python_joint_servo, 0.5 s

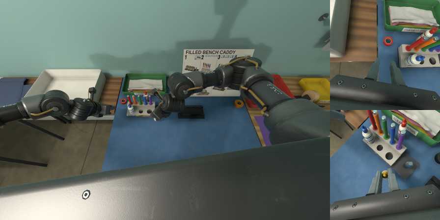R joints 71 17 -95 115 -63 -43 129, 453 -4 120, 35 36 -86, 72 -69 0, 16. L joints 69 51 -99 115 -37 -40 112, 533 250 106, 54 -21 -82, -35 -94 1, 28. Torso joints 802. Camera 117 -10 702, 51 -7 -86, -14 -99 0
right.servo_j([1.241, 0.295, -1.665, 2.011, -1.106, -0.751, 2.255])
right.gripper.move(0.016)
left.servo_j([1.210, 0.899, -1.719, 2.008, -0.648, -0.704, 1.948])
left.gripper.move(0.028)
torso.move(0.802)

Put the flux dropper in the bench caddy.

right.servo_j([1.291, 0.133, -1.630, 1.731, -1.070, -0.631, 2.160])
right.gripper.move(0.011)
left.servo_j([1.210, 0.899, -1.719, 2.008, -0.647, -0.703, 1.947])
